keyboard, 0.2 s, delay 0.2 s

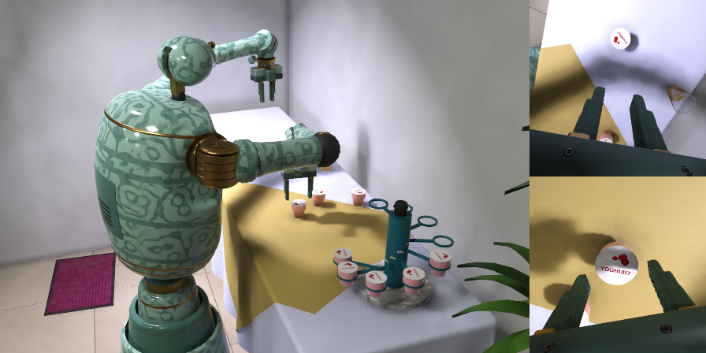R 94 850 1651, 0 100 0, -99 0 -16, 66. L -5 623 2011, 0 100 -1, 90 0 44, 30. Base. Camera 928, -1 43 90, 100 2 0

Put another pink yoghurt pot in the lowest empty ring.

R> f6 x6
